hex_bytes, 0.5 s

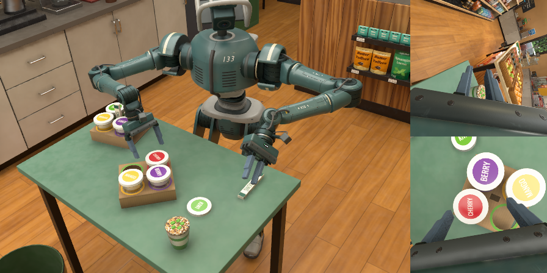R -261 896 1195, 26 92 -29, -71 -1 -70, 103. L 84 809 910, -38 41 -83, -73 -69 -1, 24. Base. Camera 1048, -4 58 81, 100 6 0

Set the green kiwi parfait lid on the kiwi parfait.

7FF8077F87FF8028090F3800800800800800800C8280C85D82C
